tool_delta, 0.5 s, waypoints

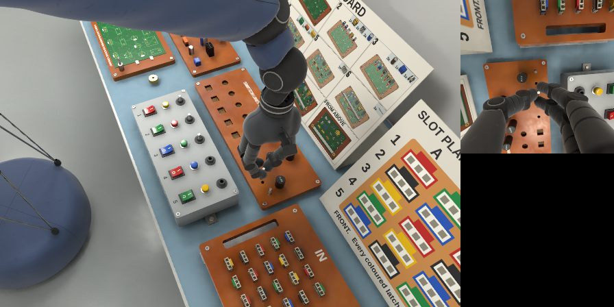R 77 705 446, -4 100 -6, -96 -6 -29, 0, tips 0 -10 176, 15 8 179, -15 5 177. Base. Camera 779, 1 83 56, 100 -1 0

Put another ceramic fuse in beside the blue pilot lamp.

R452578456498498525500t500504499i500494497m500499500 B500500500
